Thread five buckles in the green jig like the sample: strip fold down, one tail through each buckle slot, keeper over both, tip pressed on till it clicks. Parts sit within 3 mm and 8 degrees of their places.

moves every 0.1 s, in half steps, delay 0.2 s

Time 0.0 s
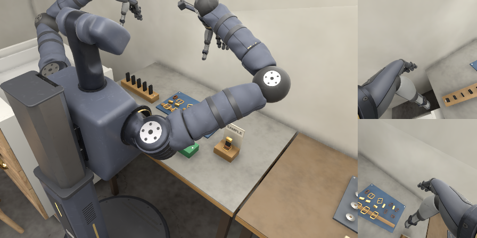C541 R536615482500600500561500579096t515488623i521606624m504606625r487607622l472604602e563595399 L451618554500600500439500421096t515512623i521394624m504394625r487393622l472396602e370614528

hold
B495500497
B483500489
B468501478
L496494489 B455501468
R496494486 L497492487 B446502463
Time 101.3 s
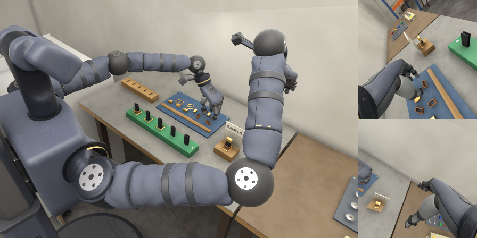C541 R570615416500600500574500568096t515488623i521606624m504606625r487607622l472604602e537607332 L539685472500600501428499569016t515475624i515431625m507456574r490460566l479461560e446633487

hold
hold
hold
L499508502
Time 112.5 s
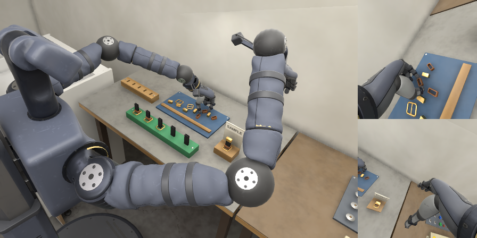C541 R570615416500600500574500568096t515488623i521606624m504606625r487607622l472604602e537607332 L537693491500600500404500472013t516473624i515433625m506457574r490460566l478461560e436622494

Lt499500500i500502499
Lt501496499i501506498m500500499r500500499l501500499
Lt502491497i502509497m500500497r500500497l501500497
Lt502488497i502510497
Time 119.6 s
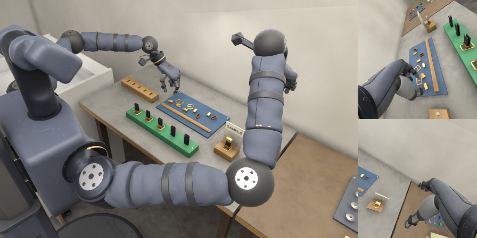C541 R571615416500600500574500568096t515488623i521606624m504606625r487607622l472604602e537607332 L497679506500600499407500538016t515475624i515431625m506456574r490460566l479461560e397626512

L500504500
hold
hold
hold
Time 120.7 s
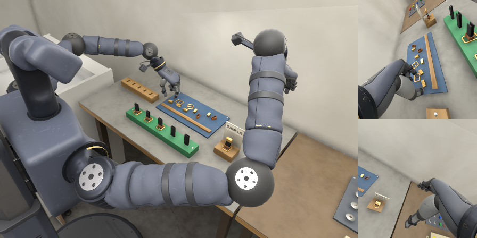C541 R570615416500600500574500568096t515488623i521606624m504606625r487607622l472604602e537607332 L497686507500600500407500537016t515475624i515431625m506456574r490460566l479461560e397628512

L500520500
L500508500
hold
hold
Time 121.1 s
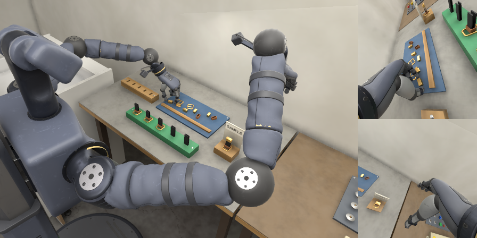C541 R571615416500600500574500568096t515488623i521606624m504606625r487607622l472604602e537607332 L497692507500600501407500537016t515475624i515431625m506456574r490460566l479461560e398632512

Lt500497500i500503500
hold
Lt500497500i500503500
Lt500497500i500503500
Li500503500
Lt500497500i500503500
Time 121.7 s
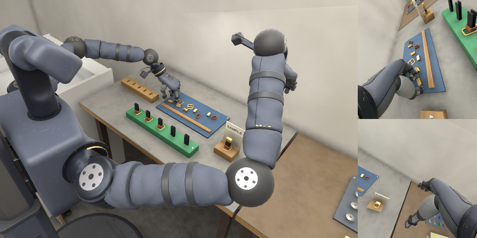C541 R570615416500600500574500568096t515488623i521606624m504606625r487607622l472604602e537607332 L497693507500600501407500537011t515472624i515434625m506456574r490460566l479461560e398632512

Lt500501500i500499500
Lt500495499i500505499m500500499l500500499
Lt501489497i502512497m500500497r500500497l501500497
Lt501484495i502516495
L500498500m500500497r500500497l501499497
L500482500t501484496i502515495m500500497r500500497l501500497
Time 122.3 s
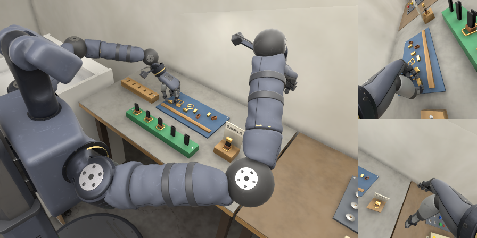C541 R570615416500600500574500568096t515488623i521606624m504606625r487607622l472604602e537607332 L497693507500600501407500537008t515470624i515436625m506456573r490460565l479461559e398632512

L498460496m500500497r500500497l500500498
L486428489500502500500m500500497r500500497l500500498e486464501
L469408478499508502500t501485495m500500497r500500497l500500498e469452500
L440414456500516500500
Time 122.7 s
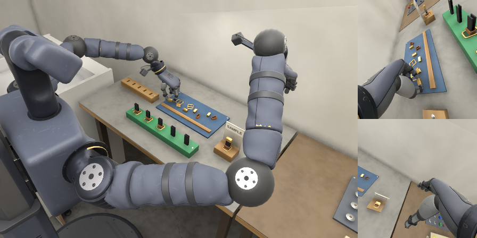C541 R571615416500600500574500568096t515488623i521606624m504606625r487607622l472604602e537607332 L497689507500600500407500537007t515469624i515437625m507456569r490460561l479461555e398630512

L414440438500522500500m500500497r500499498l500499498
L399462428499526502500
L394478424499528502500e416496496
L403490429499526502500m500499498r499499499l500499499e423500494
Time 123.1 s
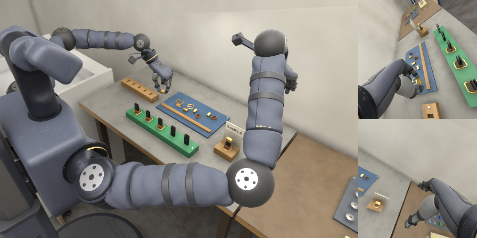C541 R571615416500600500574500568096t515488623i521606624m504606625r487607622l472604602e537607332 L486672499500600501411500547007t515469624i515437625m507456566r491460558l479461553e386623513

L417498438499522502500e437506492
L443510459499516502500e457506493
L469516478499510502500r500499499l500499499e480508496
L489512491
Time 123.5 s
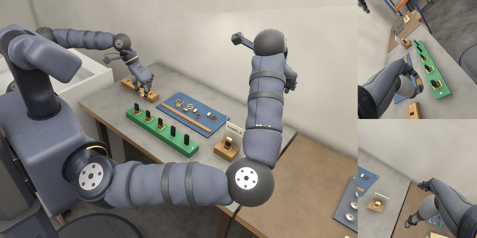C541 R570615416500600500574500568096t515488623i521606624m504606625r487607622l472604602e537607332 L465669484500600501421499562008t515469624i515437625m507455563r490459557l478459551e370623512

hold
L500502500
hold
hold
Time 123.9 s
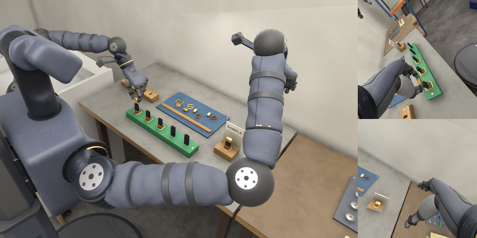C541 R571615416500600500574500568096t515488623i521606624m504606625r487607622l472604602e537607332 L461671481499600501424499565008t515469624i515437625m507455563r490458556l478458550e367624511

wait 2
L499510502
L500520503498498499500
L500522503
L499514502
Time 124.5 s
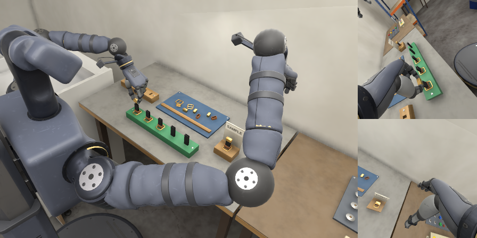C541 R570615416500600500574500568096t515488623i521606624m504606625r487607622l472604602e537607332 L461673481499600500424499565008t515469624i515437625m507455563r490458556l478458550e367624511

L500508500
L501506498
L500508500
L498508499
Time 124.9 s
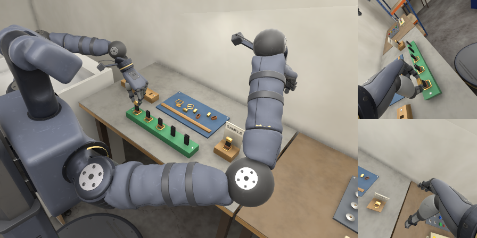C541 R570615416500600500574500568096t515488623i521606624m504606625r487607622l472604602e537607332 L461676482500600500424500564008t515469624i515437625m507455563r490458556l478458550e367626511

hold
hold
hold
Lt500492498i501508498
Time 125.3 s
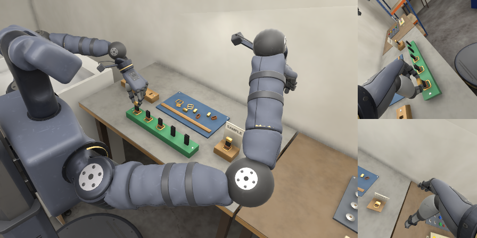C541 R570615416500600500574500568096t515488623i521606624m504606625r487607622l472604602e537607332 L461676481500600500423500564008t515469624i515437625m507455563r490458556l478458550e367626511

Lt500499500i500501500
Lt500501500i500498500
Lt500503500i500497500
Lt500504500i500497500
Li500497500
Lt500503500i500497500m500501503r500501502l500501502
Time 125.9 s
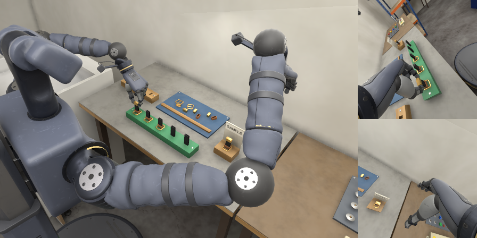C541 R571615416500600500574500568096t515488623i521606624m504606625r487607622l472604602e537607332 L461677481500600500424500564012t515472624i515434625m507455563r490458556l478458550e367626511

Lt500503500m500501506r500501504l500501503
Ll501502506
Li500499500m500500506r500501506l501501503
L500492500m500500502l500500502
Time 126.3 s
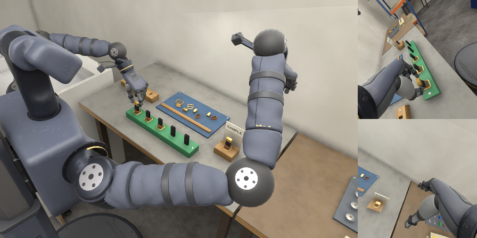C541 R570615416500600500574500568096t515488623i521606624m504606625r487607622l472604602e537607332 L461677481500600500424500564017t515476624i515431625m507456567r490459559l478459553e367626511

L502480501m500500502r500501504l500500502
L514476509497496500500m499500502
L536484522490490502500r500500502
L562500538479484506500m500500502l500500502e552498509
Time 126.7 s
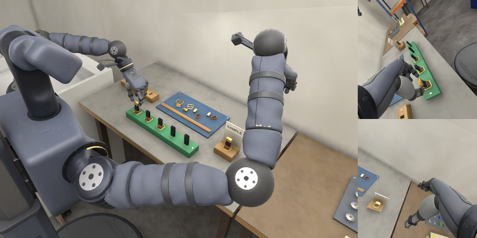C541 R570615416500600500574500568096t515488623i521606624m504606625r487607622l472604602e537607332 L462674482500600500423500564018t515476624i515430625m507456571r490460564l478460557e367626511

L583516550474478510500m500500502
L598528557473474511500m500500502
L601532559471474513500l501501501
L601534559471474513500e607524495
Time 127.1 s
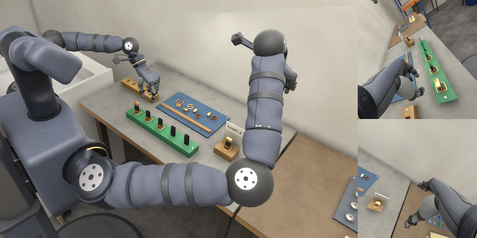C541 R570615416500600500574500568096t515488623i521606624m504606625r487607622l472604602e537608332 L476675490495599484416505553018t515476624i515430625m506457573r490460566l478460559e378626513

L600534558472474516500
L592532554475476515500
L579528546479480514500
L559520535486484511500
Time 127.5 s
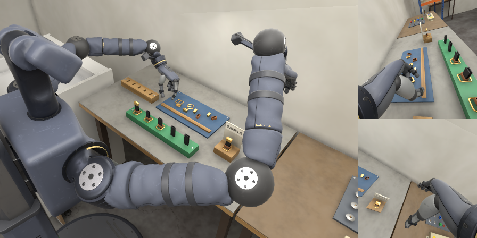C541 R570615416500600500574500568096t515488623i521606624m504606625r487607622l472604602e537607332 L497682501490592462407504536018t515476624i515430625m506457574r490460566l479461560e401631512

L539514522491490508500
L521506512495494503500
hold
hold
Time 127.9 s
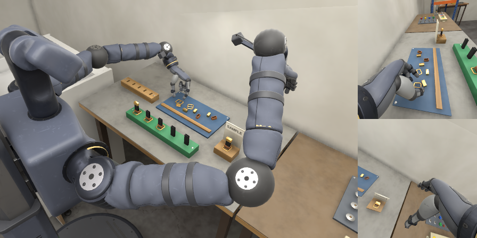C541 R571615416500600500574500568096t515488623i521606624m504606625r487607622l472604602e537607332 L508685507487587452403500526018t515476624i515430625m506457574r490460566l479461560e421637505

hold
hold
hold
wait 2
L499508494
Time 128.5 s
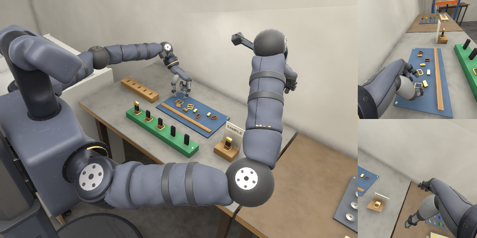C541 R571615416500600500574500568096t515488623i521606624m504606625r487607622l472604602e537607332 L509685507487586451403500525018t515476624i515430625m506457574r490460566l479461560e422638504

L499516489502500501500
L495528483
L495532481e485508506
L495528483e486506504
L498518490
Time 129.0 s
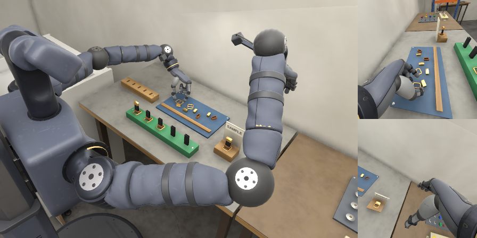C541 R571615416500600500574500568096t515488623i521606624m504606625r487607622l472604602e537607332 L508689505487587452403499525018t515476624i515430625m506457574r490460566l479461560e421639505

L498508496
hold
Li500501500
Lt501494499i501506499m500500499r500500499l500500499
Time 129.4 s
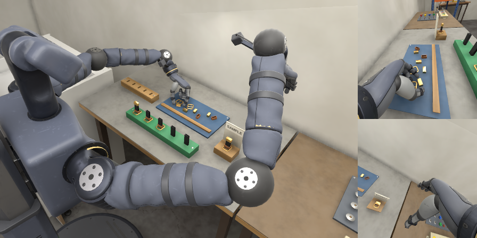C541 R570615416500600500574500568096t515488623i521606624m504606625r487607622l472604602e537607332 L508693503487587452403500525018t515476624i515430625m506457574r490460566l479461560e419640506

Lt501488498i501512498m500500497r500500497l500500497
Lt501485497i501514497
Li501511497m500500497r500500497l501500497
Lt500494499i501506499m500500497r500500497l501499497
L500498500t499498500i500502500m500500497
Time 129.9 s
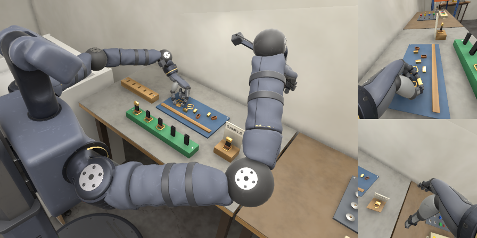C541 R570615416500600500574500568096t515488623i521606624m504606625r487607622l472604602e537607332 L508693503487587452403499525008t516470623i516436624m506457571r490460563l479461557e419640506

L500486500m500500497r500500497l500500498
L501470498501502498500t500496499i500504499m500500497r500499498l500499498
L508456496509504492500i501505499
L513456493521506484500m500499498l500499499
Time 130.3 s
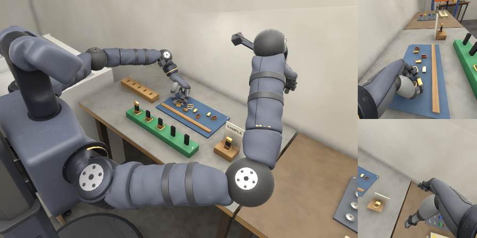C541 R571615416500600500574500568096t515488623i521606624m504606625r487607622l472604602e537607332 L508692503487587452403499525009t515471624i516436625m506457568r490460560l479460554e419640506

L520470491532508477500r499499499
L526488490540510470500i500505499e477474512
L527498489544512468500r499499499
L527498489545514470500t501495499
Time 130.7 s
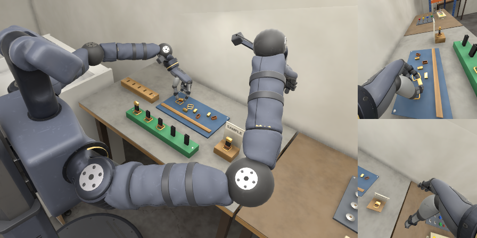C541 R570615416500600500574500568096t515488623i521606624m504606625r487607622l472604602e537607332 L511684502495593465405506530009t515470624i516436625m506456565r490459559l479459553e416635507

L527500489545514473500
L529500490547514474500r500499500
L529502490547512474500e498472499
L530502488549512475500e505470497
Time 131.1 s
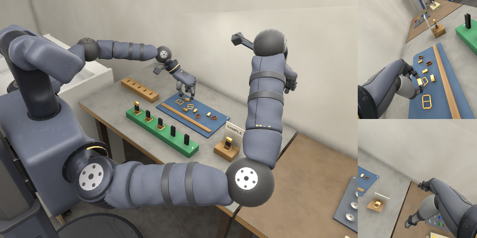C541 R570615416500600500574500568096t515488623i521606624m504606625r487607622l472604602e537607332 L517684501514599496411514542009t515470624i515436625m506456565r490458558l478459553e412631509

L529502487550512476500e513466493
L529502487549512478500e521452486
L524504489544510481500e527454483
L523504490538510485500e518490491
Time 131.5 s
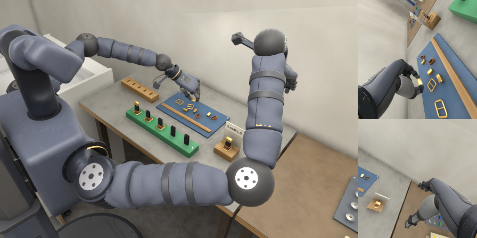C541 R570615416500600500574500568096t515488623i521606624m504606625r487607622l472604602e537607332 L524684500533590529418512555009t516470624i515436625m506456565r490458558l478459553e413625508

L520510491536510488500e509538502
L518522497534506487500e502570507
L516530500527504489500e501574506
L510532500516502493500t500494499i501507498e503552503
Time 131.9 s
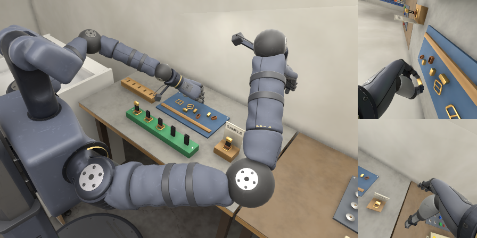C541 R571615416500600500574500568096t515488623i521606624m504606625r487607622l472604602e537607332 L530685498545574550423504564009t516470624i515436625m506456565r490458558l479459553e417623506

Re500502500 L504524501t500495499i501506498e501530498
L500520500
L499512502i501505499
L499510502
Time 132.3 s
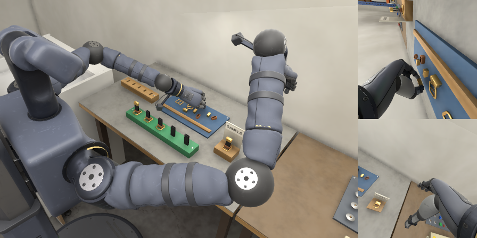C541 R571615416500600500574500568096t515488623i521606624m504606625r487607622l472604602e537608332 L532691499550564558424500566009t515470624i515437625m506456565r490458558l479459553e418634507

hold
L498502499
hold
hold
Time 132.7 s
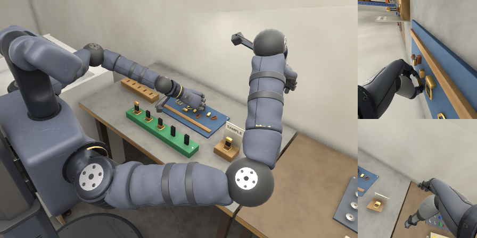C541 R570615416500600500574500568096t515488623i521606624m504606625r487607622l472604602e537607332 L532693499550564558424500565009t515470624i516436625m506456565r490458558l479459553e418636507

L500500500
Lt500497499i500503499
Lt500499500i500501500
Lt500501500i500499500
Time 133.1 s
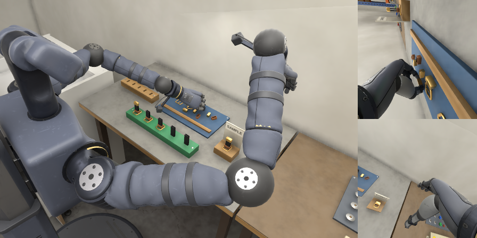C541 R570615416500600500574500568096t515488623i521606624m504606625r487607622l472604602e537607332 L532693499550564558424500565009t515470624i516436625m506456565r490458558l479459553e417636507

Lt500503500i500497500
Lt500503500i500496500
Li500497500
L500500500t500502500i500498500m500501504r500500502l500501502
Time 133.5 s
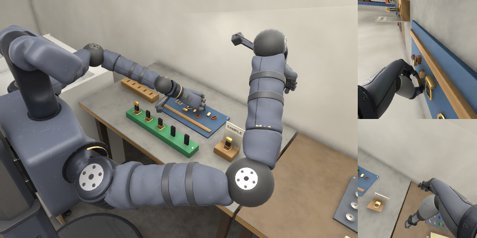C541 R570615416500600500574500568096t515488623i521606624m504606625r487607622l472604602e537607332 L532693499550564558424500565011t515472624i516435625m506456565r490458558l479459553e417636507

Lt500502500i500499500m500500506r500499503l500501504
L500496500m500500506r500502506l500501503
L500488500i499499500m500500505
L500476500l500500502
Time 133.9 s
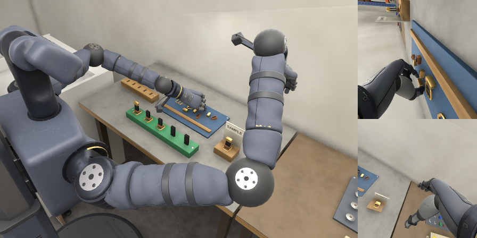C541 R571615416500600500574500568096t515488623i521606624m504606625r487607622l472604602e537607332 L532693499550564558424500565015t515475624i516431625m506456568r490458560l478460554e418636507

L500462500r500500502
L500458500m500500502r500500502
L500468500l501500502
L500482500
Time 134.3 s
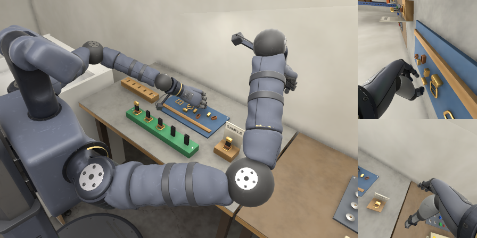C541 R571615416500600500574500568096t515488623i521606624m504606625r487607622l472604602e537607332 L532689499550564558425500566017t515475624i515430625m506457573r490460565l478460557e417632507

L500492500
Ll500501501
hold
hold
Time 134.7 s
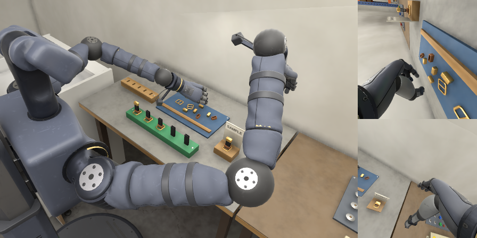C541 R571615416500600500574500568096t515488623i521606624m504606625r487607622l472604602e537607332 L532684499550564558424500565017t515475624i515430625m507457574r490460566l479460559e417629507

hold
B500500498
B499500496
B498500494
L498498499 B498500492
B498500489
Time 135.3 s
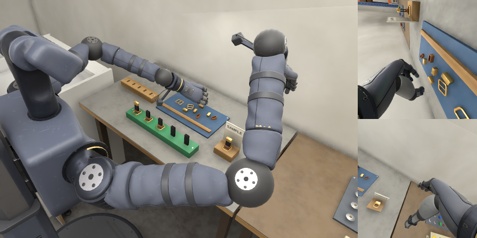C541 R571615415500600500574500567096t515488623i521606624m504606625r487607622l472604602e537607331 L533684498550564558425500566017t515475624i515430625m507457574r490460566l478461560e418629507

B497500487
B496500486
B496500485
B496500484
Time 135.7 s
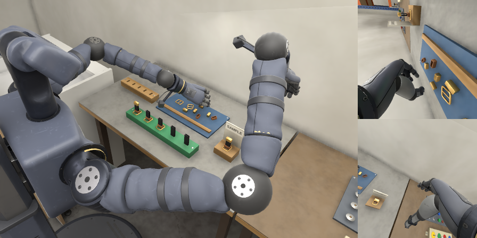C541 R571615410500600500576500565096t515488623i521606624m504606625r487607622l472604602e535607327 L535684494552564556427500568017t515475624i515430625m507457574r490460566l478461560e420629506

B496500483
B496500483
B496500483
B496500483
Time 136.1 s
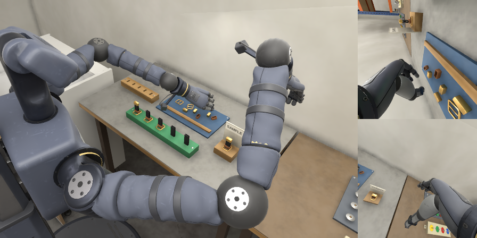C541 R571615401500600500579500562096t515488623i521606624m504606625r487607622l472604602e531607320 L539684487555564554430500571017t515475624i515430625m507457574r490460566l478461560e425629504

B495500482
B495500483
B496500484
B497500485
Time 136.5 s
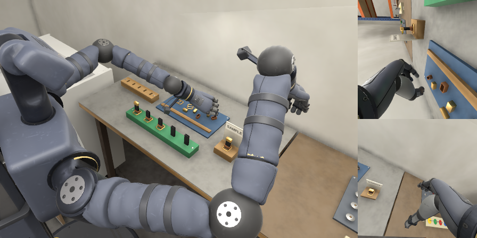C541 R571615392500600500582500557096t515488623i521606624m504606625r487607622l472604602e527607313 L543684479557564551434500575017t515475624i515430625m507457574r490460566l478461560e430629502

B497500486
B497500488
B497500490
B498500492
